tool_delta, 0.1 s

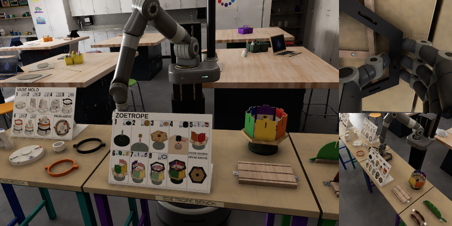R -274 641 1169, 0 100 0, -98 0 22, 15, tips 0 -21 175, 30 17 178, 0 17 177, -30 18 178. Base. Camera 673, -3 40 91, 100 7 0

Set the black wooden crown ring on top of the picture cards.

R500500500500500500485t500518492i500489496m500491497r500491497 B500500500
